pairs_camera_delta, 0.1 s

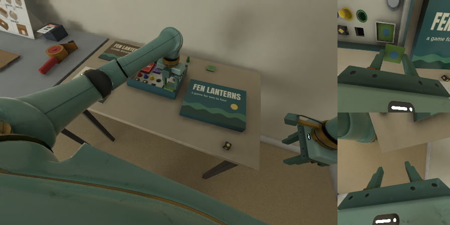R 390 127 430, 1 53 85, 36 -80 49, 60. L 9 -134 633, 0 55 83, 89 39 -26, 49. Base. Camera 564, 0 -53 -85

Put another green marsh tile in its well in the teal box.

R: position x=+0 y=+0 z=+0 | L: position x=-15 y=-21 z=+39 rotation rx=+0.7 ry=-3.3 rz=-4.6 grip=-10
